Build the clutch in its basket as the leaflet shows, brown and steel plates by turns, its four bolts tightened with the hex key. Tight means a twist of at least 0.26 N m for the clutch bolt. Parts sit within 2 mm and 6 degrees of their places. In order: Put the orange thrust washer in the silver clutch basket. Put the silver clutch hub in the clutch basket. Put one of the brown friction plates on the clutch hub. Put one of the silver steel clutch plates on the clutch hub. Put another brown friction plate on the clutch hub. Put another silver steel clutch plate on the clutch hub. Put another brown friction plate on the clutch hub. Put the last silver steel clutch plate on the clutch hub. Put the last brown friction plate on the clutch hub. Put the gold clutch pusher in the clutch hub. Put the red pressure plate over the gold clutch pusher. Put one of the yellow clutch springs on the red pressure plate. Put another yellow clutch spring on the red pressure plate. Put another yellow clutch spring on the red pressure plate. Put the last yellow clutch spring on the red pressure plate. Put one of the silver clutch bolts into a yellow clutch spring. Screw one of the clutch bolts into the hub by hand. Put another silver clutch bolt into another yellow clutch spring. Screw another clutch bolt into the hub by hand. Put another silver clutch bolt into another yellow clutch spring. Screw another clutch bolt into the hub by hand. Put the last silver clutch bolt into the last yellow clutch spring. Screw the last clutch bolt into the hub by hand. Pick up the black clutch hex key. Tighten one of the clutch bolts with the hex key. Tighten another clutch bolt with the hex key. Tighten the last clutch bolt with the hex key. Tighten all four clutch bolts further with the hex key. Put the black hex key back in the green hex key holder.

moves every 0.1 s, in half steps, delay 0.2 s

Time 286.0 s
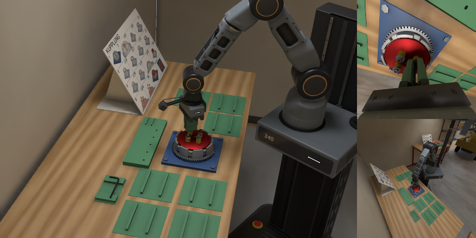C534 R519750603500600500481500598008e569632603

R498502499500608500500
R498502499500608500500
R498502499500608500500
R500502500500608500500
R500502500502606501500
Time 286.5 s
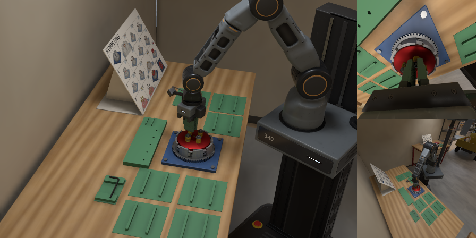C534 R518750603500600500567500575008e568632603

R500502500503606499500
R500502500500608500500
R500502500500608500500
R500502500500608500500
R500502500500608500500
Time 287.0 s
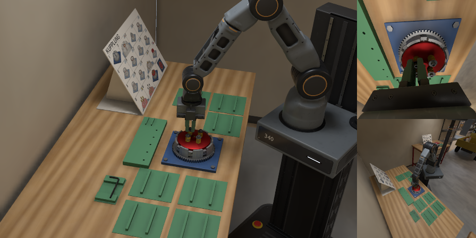C534 R518750603500600500598500483008e568632603

R500502500501606498500
R500502500501596498500
R500502500502580501505
R500502500502546501500
R500502500500516500500
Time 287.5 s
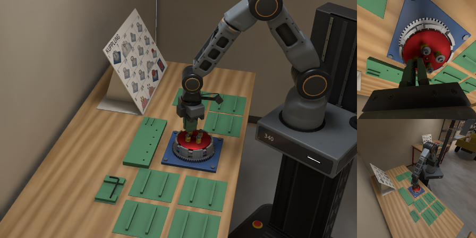C534 R518750603500600500540499408008e568632603

hold
R500500500500494500500
R500498500500466500500
R500498500500434500500
R500498500500410500500
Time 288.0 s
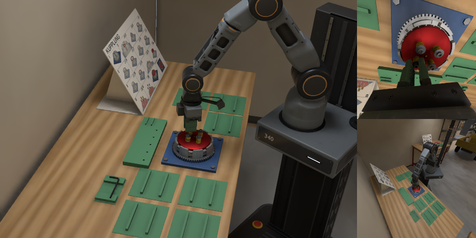C534 R518751603500600500524500403014e568632603

R500500500498398499500
R500500500498394499500
R500500500500392500500
R501500498499392502500
R503500499498394499500
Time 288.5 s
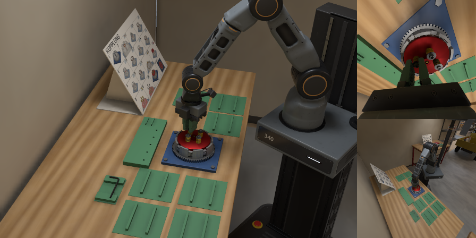C534 R518750603500600500591500458013e568632603

R502500501498394499500
R500500500498392499500
R500500500500392500500
R500500500500394500500
R500500500498394499500
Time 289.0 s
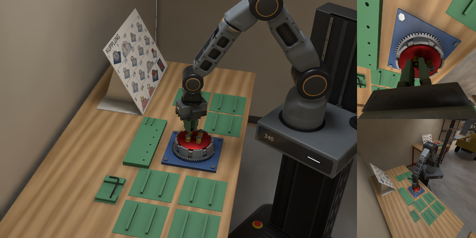C534 R518750603500600500588500547013e568632603

R499500502498392499500
R501500503499392502500
R502500501499394502500
R500500500500394500500
R498500499498392499500
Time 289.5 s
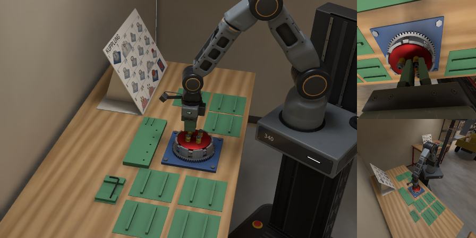C534 R519750603500600500496500600013e569632603

R500500500498392499500
R499500502500394500500
R499500502500394500500
R500500500500392500500
R500500500500392500500
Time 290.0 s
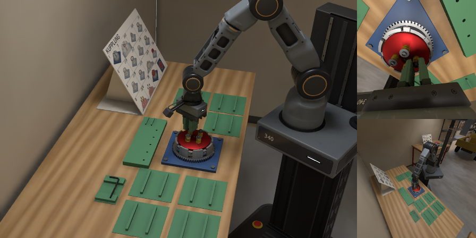C534 R518750603500600500413500550013e568632603

R500500500498392499500
R498500499498394499500
R498500499497394501500
R500500500499392502500
R500500500499394502500
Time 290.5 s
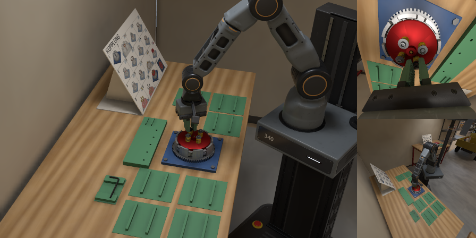C534 R518750603500600500412500452013e568632603

R501500498500404500500
R500500500500420500500
R500502500500454500500
hold
R500500500500498500500
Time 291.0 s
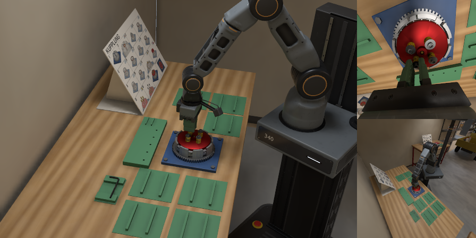C534 R518751603500600500475500403013e568632603

R500500500500500500494
hold
hold
hold
hold
hold
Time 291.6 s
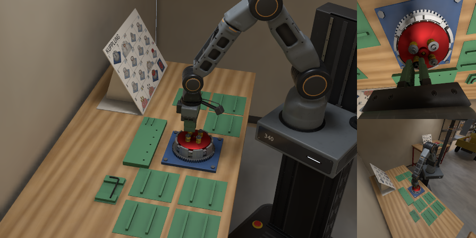C534 R518751603500600500482500402010e568632603

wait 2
R500500500500534500500
R500500500500570500500
R500500500500590500500
R500500500500600500500
R500500500500606500500
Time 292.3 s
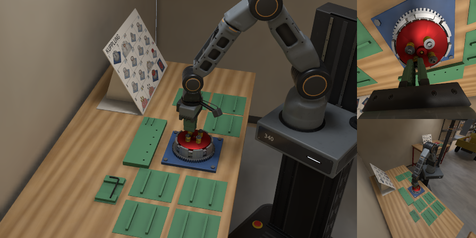C534 R518751603500600500449500414009e568632603

R500500500500608500500
R500500500501608498500
R500500500501606498500
R500500500502606501500
R500500500502608501500
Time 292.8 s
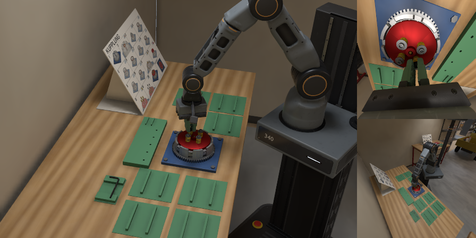C534 R518751603500600500400500496009e568632603

R500500500500608500500
R500500500500608500500
R501500498500606500500
R501500498501606498500
R500500500501608498500
